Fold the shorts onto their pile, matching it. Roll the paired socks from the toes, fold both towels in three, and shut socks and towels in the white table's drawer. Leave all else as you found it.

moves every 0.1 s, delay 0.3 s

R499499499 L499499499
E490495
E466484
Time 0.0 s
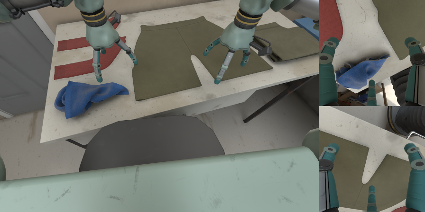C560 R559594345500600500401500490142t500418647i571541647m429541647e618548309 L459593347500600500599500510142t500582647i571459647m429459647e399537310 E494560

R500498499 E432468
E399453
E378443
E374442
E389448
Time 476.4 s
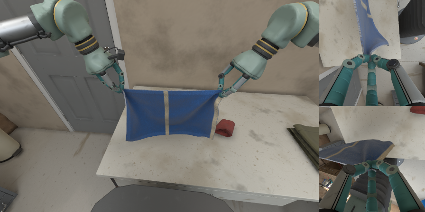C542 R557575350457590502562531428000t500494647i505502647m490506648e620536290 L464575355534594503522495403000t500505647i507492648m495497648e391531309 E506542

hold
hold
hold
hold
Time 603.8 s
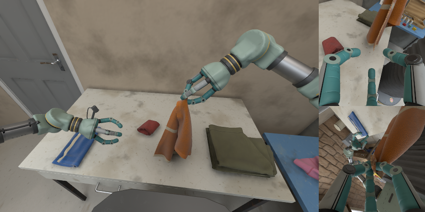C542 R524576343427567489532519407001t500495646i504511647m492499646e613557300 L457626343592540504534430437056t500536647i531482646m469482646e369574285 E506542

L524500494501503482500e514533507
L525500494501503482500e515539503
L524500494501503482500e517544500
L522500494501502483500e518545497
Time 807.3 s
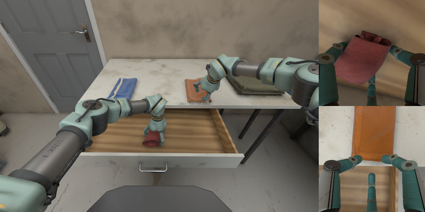C540 R563611408500587550587525457048t500467646i528516646m472516646e592543316 L499659370500600500560500580093t500549647i558467648m458476647e450576325 E500540

Li506496499
Li506497499
Li506497498
hold
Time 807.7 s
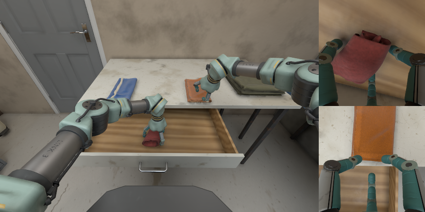C540 R563611408500587550587525457048t500468646i528516646m472516646e592543316 L499659370500600500560500580100t500549647i566462647m458476647e450576325 E500540

L502498499
L505498499
L507497499
L507495498
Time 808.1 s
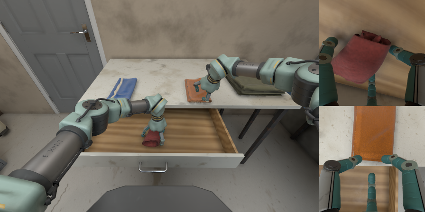C540 R563611408500587550587525457048t500468646i528516646m472516646e592543316 L499659370500600500560500580105t500549647i573458645m458476647e450576325 E500540

L504492498
L502489498
L500484499
L499479499
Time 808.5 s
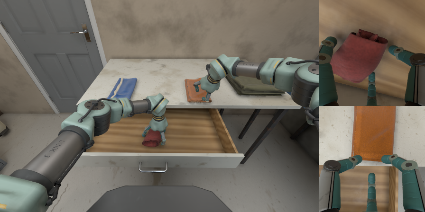C540 R563611408500587550587525457048t500468646i528516646m472516646e592543316 L501658370500600500560500580106t500549647i574457645m458476647e452576325 E500540

L499473499
L499470498
L499468499
L498467498
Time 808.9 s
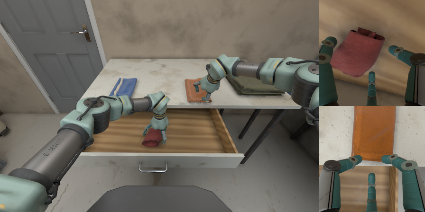C540 R563611408500587550587525457048t500468646i528516646m472516646e592543316 L502654370500600500560500580106t500549647i574457645m458476647e451572326 E500540

L495465500501501500500
L490464500502502500500
L482460502505504500500
L474458503507505500500
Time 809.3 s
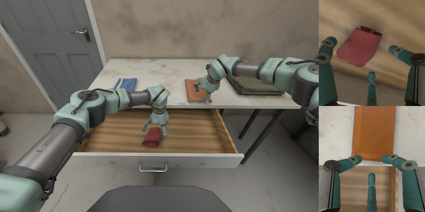C540 R563611408500587550587525457048t500467646i528516646m472516646e592543316 L502646370500600500560500580106t500549647i574457645m458476647e449567326 E500540

L466457504508507501500
L461458506509508501500
L459463507510508501500
L459468508510508501500
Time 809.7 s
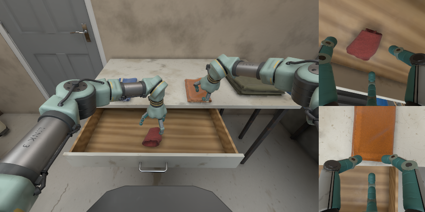C540 R563611408500587550587525457048t500467646i528516646m472516646e592543316 L497633371500600505563496577106t500549647i574457645m458476647e439556327 E500540

L459475511510508501500
L458480514510507502500
L456484520510507503500
L454486525510507503500
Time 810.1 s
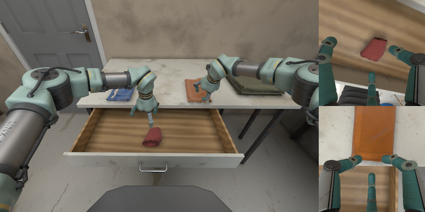C540 R563611408500587550587525457048t500468646i528516646m472516646e593543316 L485622374500599516570489571106t500549647i574457645m458476647e426549324 E500540

L452487531511508503500
L450488534511508503500
L449489537512508503500
L449490539512508503500
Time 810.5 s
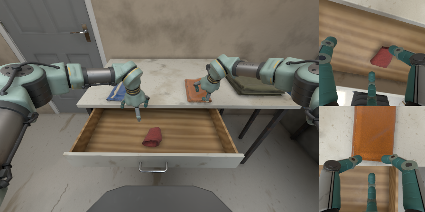C540 R563611408500587550587525457048t500467646i528516646m472516646e593543316 L471617381499597526575483564106t500549647i574457645m458476647e417546321 E500540

L451491539511508503500
L454492538511507503500
L458492535510507503500
L463493532509506502500
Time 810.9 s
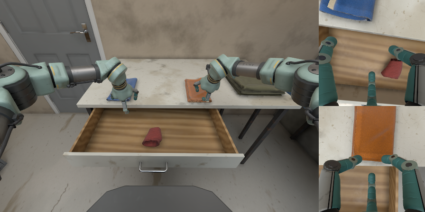C540 R563611408500587550587525457048t500468646i528516646m472516646e593543316 L456614393499593538581479555106t500549647i574457645m458476647e410547318 E500540

L469494527507505502500
L476496521506503501500
L485498513504502501500
hold
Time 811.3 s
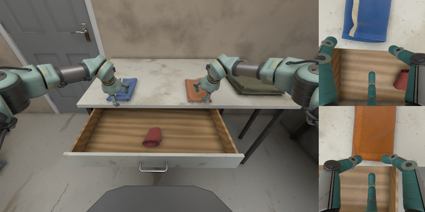C540 R563611408500587550587525457048t500468646i528516646m472516646e593543316 L443612405500588547585476546106t500549647i574457645m458476647e407549317 E500540

L497498502
hold
hold
hold
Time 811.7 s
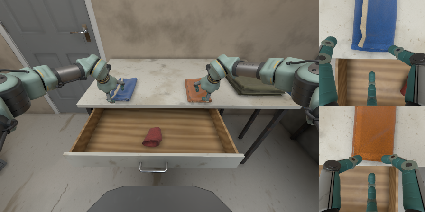C540 R563611408500587550587525457048t500467646i528516646m472516646e593543316 L439611410500587550587475543106t500549647i574457645m458476647e406551317 E500540

hold
hold
L501498498
L502498498
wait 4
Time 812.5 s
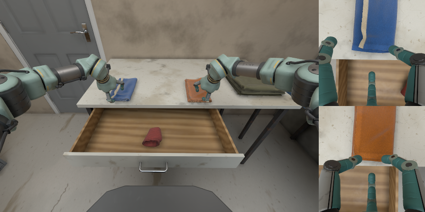C540 R563611408500587550587525457048t500468646i528516646m472516646e593543316 L439611410500586550587475543106t500549647i574457645m458476647e406551317 E500540

Lt500486500i495503502m486492500
Lt500488503i483510506m485491499
Lt500490504i482510506m483490498
Lt500489503i482510505m487493498
Lt500485500i482510503m491495499
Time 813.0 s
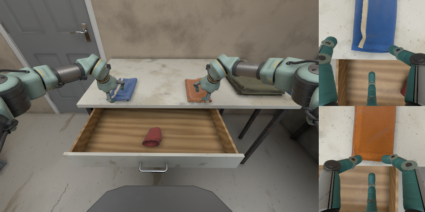C540 R563611408500587550587525457048t500468646i528516646m472516646e593543316 L439611410500586550587475543104t500542647i571459646m452472647e407550317 E500540

Lt500482498i482510502m493496500
Lt500481496i482510500m494496499
Li482510499m494496499
Li483510498m494496499
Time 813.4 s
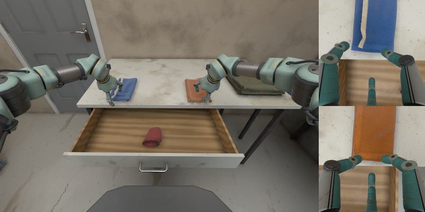C540 R563611408500587550587525457048t500467646i528516646m472516646e593543316 L439611410500586550587475543088t500526650i548472652m436463645e407550317 E500540

Li485509497m494497498
Li486509497m494497498
Li487508497m494497498
Li488507497
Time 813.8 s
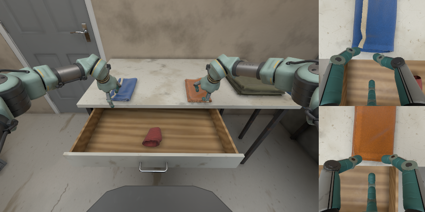C540 R563611408500587550587525457048t500468646i528516646m472516646e593543316 L439611410500586550587475543068t500510647i527484651m428458644e407550317 E500540

Lm496497498
Rt500509500i492495500m490506500 Lm497498499
Rt500509503i493496502m483510502
Rt500510503i493496502m483510502
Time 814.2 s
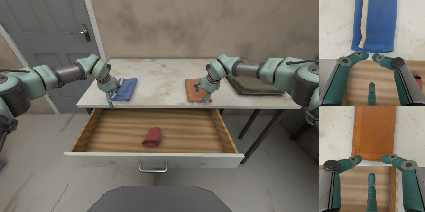C540 R563611408500587550587525457048t500467646i528516646m472516646e593543316 L439611410500586550587475543060t500510647i512493648m422455642e407550317 E500540

Rt500512500i493496501m483510500
Rt500514498i491495500m485509499
Ri490494499m488507499
Ri491495498m491505500
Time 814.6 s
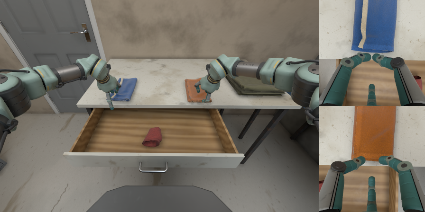C540 R563611408500587550587525457049t500478649i521512648m456525649e593543316 L439611410500586550587475543061t500510647i509495647m419453641e407550317 E500540

Rm493504500
Rm494504500
Rm494504500
Rm494504499
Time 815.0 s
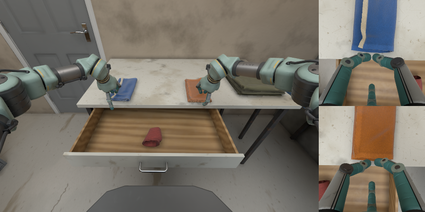C540 R563611408500587550587525457043t500490647i511506647m442533648e593543316 L439611410500586550587475543061t500510647i509495647m419453641e407550317 E500540

Rm494503499
Rm494503499
Rm494503499
Rm496502499
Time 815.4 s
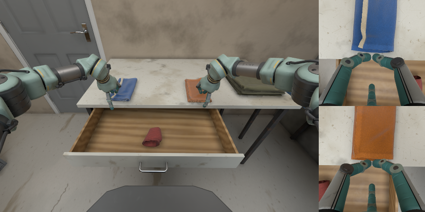C540 R563611408500587550587525457048t500490647i509505647m434538647e593543316 L439611410500586550587475543061t500510647i509495647m419453641e407550317 E500540

Rm498501499
hold
R500499498
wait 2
R501501502 L501501503
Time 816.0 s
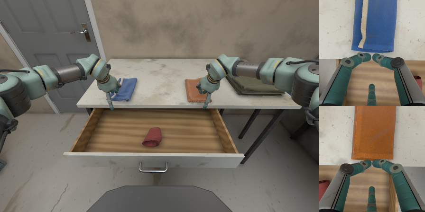C540 R563611408500587550587525457053t500490647i509505647m427542646e593543316 L439611410500586550587475543061t500510647i509495647m419453641e407550317 E500540

R500504506 L501504509
R500508510 L502508515
R500511513 L502511519
R500513515 L503513520
R500514515 L503513521
R499514513 L503513518
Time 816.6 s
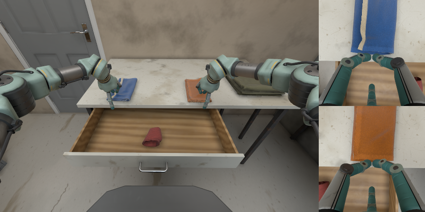C540 R563612410500587550587525457053t500490647i509505647m427542646e591544317 L439612412500586550587475543061t500510647i509495647m419453641e409552319 E500540

R499514511 L502513514
R500513507 L501514509
R500513504 L500513505
R500512503 L500513503
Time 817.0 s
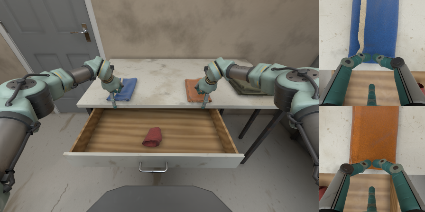C540 R563618415500587550587525457053t500490647i509505647m427542646e585551320 L440617420501587550587475543061t500510647i509495647m419453641e420558323 E500540

R500513502 L500513501
R499512501 L500512500
R500512500 L500512499
R500510499 L500510499
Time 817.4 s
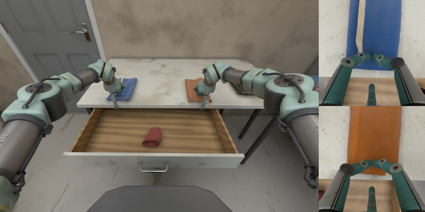C540 R563622418500587550587525457053t500490647i509505647m427542646e582555321 L440622422500587550587475543061t500510647i509495647m419453641e424561324 E500540

R500507499 L501507498
hold
L500501497
hold
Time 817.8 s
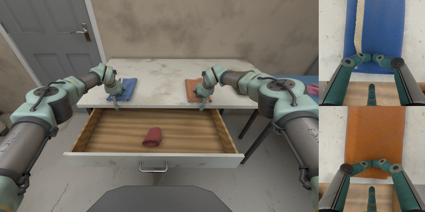C540 R563626418500587550587525457053t500490647i509505646m427542646e581558322 L440626423500587550587475543061t500510647i509495647m419453641e427564324 E500540

hold
hold
hold
hold
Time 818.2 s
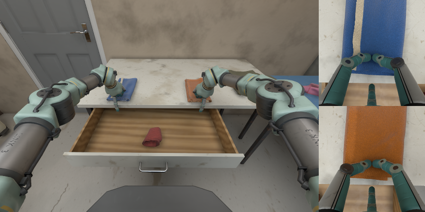C540 R563627419500587550587525457053t500490647i508505646m427542646e580558322 L440627424500586550587475543060t500510647i509495647m419453641e427565325 E500540

L500499496
hold
L499499496
Li499500500
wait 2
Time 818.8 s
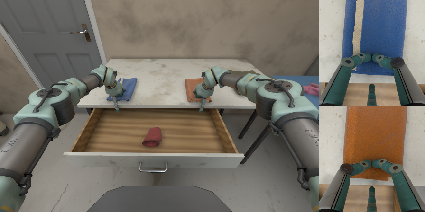C540 R563627419500587550587525457053t500490647i508505646m427542646e580558322 L440627423500586550587475543060t500510647i509495647m419453641e427565324 E500540

R500499496501500500500 L500499495
R500500494502500500500 L500499493502500500500
R500500492503500500500 L500499491503500500500
R499500490504500500500 L500499488504500500500
R499499488505500500500 L500499487504500500500
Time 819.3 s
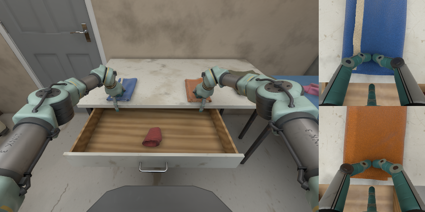C540 R563627419500587550587525457053t500490647i509505646m427542646e581558322 L440627423500586550587475543060t500510647i509495647m419453641e425564324 E500540

R499499487505500500500 L500499486505500500500
R499500487505500500500 L501499487505500500500
R499500488504500500500 L501499487505500500500
R499500490504500500500 L501499489
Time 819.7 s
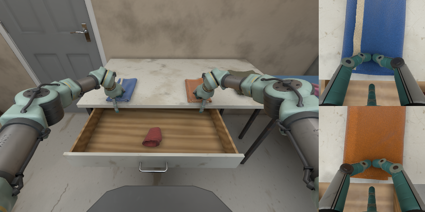C540 R563627416500584554587527458053t500490647i509504646m427542646e587556320 L440627420500584554587473542060t500510647i509495647m419453641e417563322 E500540

R499499492 L501499491503500500500
R499499494502500501500
L500499496
L500499497
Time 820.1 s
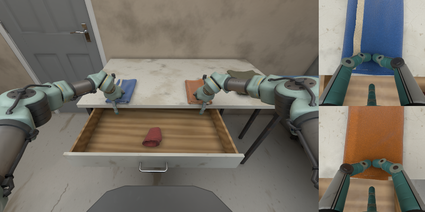C540 R563627414500582557587528459053t500490647i509504646m427542646e590554319 L440627418500582558587471541060t500510647i509495647m419453641e412562320 E500540

R500499498500500500500
hold
hold
hold
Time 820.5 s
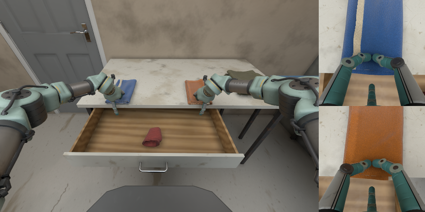C540 R563627413500581559586530459053t500490647i509504646m427542646e592554318 L440627416500581559587471540060t500510647i509495647m419453641e410562319 E500540

hold
L500499500
hold
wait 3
R499500497501500500500e496498501 L500499496501500500500
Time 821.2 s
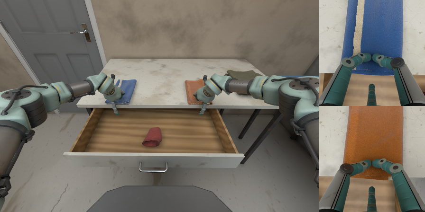C540 R563627413500581559586530459053t500490647i509504646m427542646e592554318 L440627417500581559587471540060t500510647i509495647m419453641e411562319 E500540

R499500495502500500500e499498500 L500499494502500500500
R499500493503500500500e503499498 L500499491504500500500
R500499491504500500500e506499497 L500500489505500500500
R500500489505500500500e509502496 L500500487505500500500
R500500489506500500500e509501496 L500500486506500500500
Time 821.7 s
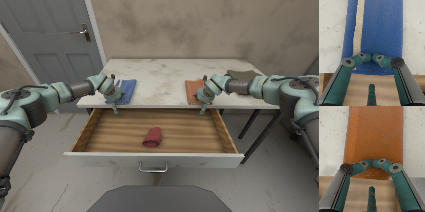C540 R563627412500580560586530460053t500490647i509504647m427542646e592553318 L440627416500580560587470540060t500510647i509495647m419453641e409562319 E500540

R499500488507500500500 L501500485506500500500
R499500488507500500500 L501500485506500500500
R499500489506500500500 L501500486506500500500
R499500490505500500500 L500500487505500500500
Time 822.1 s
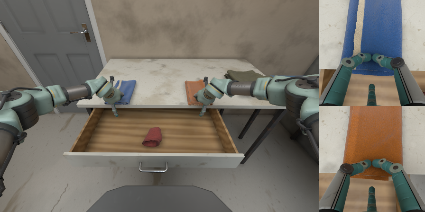C540 R563627410500577563587532461054t500490647i509504647m427542646e595552317 L440627413500577564587468539060t500510647i509495647m419453641e405562317 E500540

R499499491504500500500 L500499489505500500500
R499499493504500500500 L500499491
hold
hold
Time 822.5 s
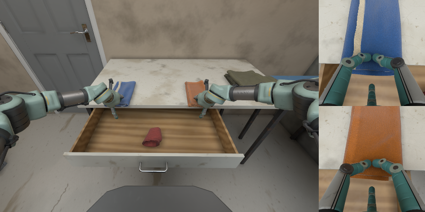C540 R562628407500573568587534463054t500490647i509504647m427542646e598553315 L440628410500573568587466536060t500510647i509495647m419453641e400563314 E500540

R500499498
hold
hold
hold
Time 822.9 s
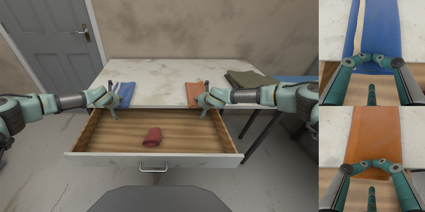C540 R562628406500571571587535465054t500490647i509504647m427542646e600554314 L440628408500571571587465536060t500510647i509495647m419453641e398564313 E500540

Lm509506505
Lm512507506
Lm517510508
Lm518510507
Lm518510505
Lm518510504
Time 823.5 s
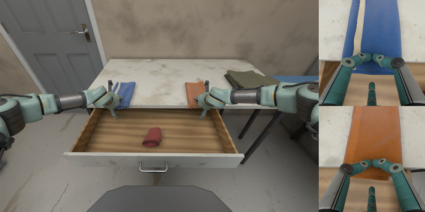C540 R562628406500571571587535465054t500490647i509504647m427542646e600554314 L440628408500571571587465536053t500510647i509495647m428458646e398564313 E500540

Lm518510502
Lm518511501
Lm518511500
Lm518510498
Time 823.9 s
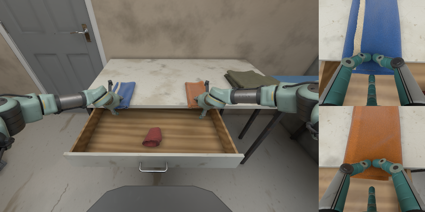C540 R562628406500571571587535465054t500490647i509504647m427542646e600554314 L440628408500571571587465536037t500510647i509495647m449471652e398564313 E500540

Lm518510497
Lm517510496
Lm517510494
Lm516510493
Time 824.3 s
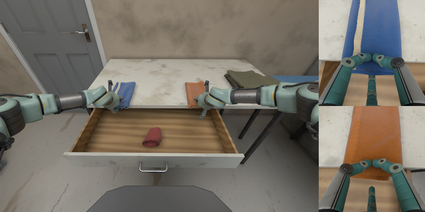C540 R562628406500571571587535465054t500490647i509504647m427542646e600554314 L440628408500571571587465536020t500510647i509495647m471483652e398564313 E500540

Lm516509492
Lm515508493
Rm504498500 Lm515508493
Rm510495503
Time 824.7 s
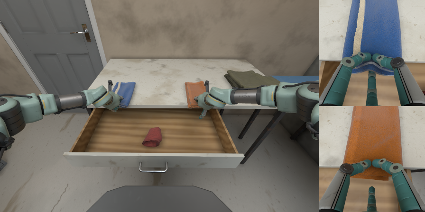C540 R562628406500571571587535465054t500490647i509504647m427542646e600554314 L440628408500571571587465536011t500511647i510496647m484492648e398564313 E500540

Rm518490506
Rm518490505
Rm518490503
Rm518489502
Rm518489500
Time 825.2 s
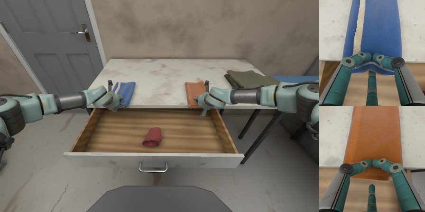C540 R562628406500571571587535465044t500490647i509504647m440535650e600554314 L440628408500571571587465536010t500511647i511497647m485493649e398564313 E500540

Rm518490499
Rm517490498
Rm517490496
Rm516491496
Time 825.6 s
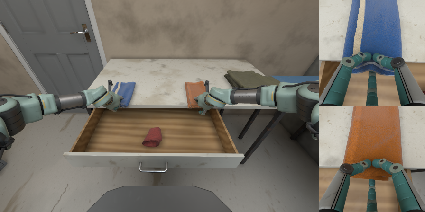C540 R562628406500571571587535465027t500490647i509504647m462522652e600554314 L440628408500571571587465536010t500511647i511497647m485493649e398564313 E500540

Rm515492495
Rm513493496
Rm512493496
Rm512493496
